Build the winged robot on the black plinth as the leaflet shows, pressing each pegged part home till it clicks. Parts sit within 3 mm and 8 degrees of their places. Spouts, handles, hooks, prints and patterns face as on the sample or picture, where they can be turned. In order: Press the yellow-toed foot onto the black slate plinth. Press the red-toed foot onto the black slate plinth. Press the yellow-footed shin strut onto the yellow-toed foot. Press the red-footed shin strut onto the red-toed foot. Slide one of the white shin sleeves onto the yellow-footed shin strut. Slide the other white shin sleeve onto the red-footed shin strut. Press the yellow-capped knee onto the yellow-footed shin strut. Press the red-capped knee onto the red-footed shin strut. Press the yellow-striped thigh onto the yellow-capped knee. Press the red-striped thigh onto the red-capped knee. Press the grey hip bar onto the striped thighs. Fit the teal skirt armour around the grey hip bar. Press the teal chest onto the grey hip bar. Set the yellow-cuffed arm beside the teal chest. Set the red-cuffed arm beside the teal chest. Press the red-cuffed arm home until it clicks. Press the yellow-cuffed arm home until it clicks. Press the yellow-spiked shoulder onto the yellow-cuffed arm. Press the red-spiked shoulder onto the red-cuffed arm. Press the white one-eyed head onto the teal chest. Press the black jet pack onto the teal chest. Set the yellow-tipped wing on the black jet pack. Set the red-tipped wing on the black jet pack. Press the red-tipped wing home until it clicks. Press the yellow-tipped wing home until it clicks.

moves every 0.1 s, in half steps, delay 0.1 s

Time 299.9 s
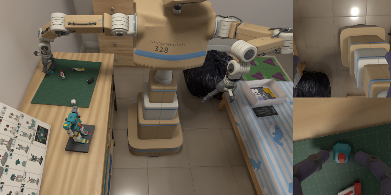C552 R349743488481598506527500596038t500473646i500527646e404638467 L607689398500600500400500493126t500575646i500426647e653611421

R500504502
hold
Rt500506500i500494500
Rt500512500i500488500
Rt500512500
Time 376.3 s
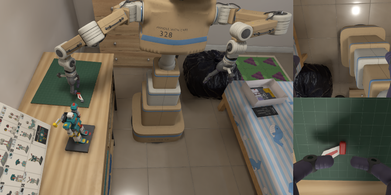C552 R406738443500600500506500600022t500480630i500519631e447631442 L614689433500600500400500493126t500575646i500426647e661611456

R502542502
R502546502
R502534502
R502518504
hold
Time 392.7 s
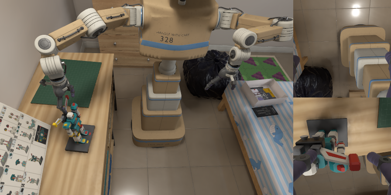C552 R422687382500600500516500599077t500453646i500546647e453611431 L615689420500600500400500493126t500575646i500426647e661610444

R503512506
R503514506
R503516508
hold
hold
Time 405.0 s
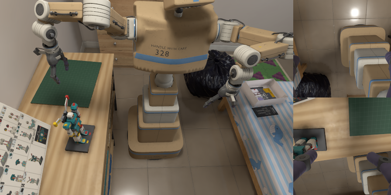C552 R412670411500600499515501599075t500454646i500546647e465587409 L607689390500600500400500493126t500575646i500426647e654611413

done
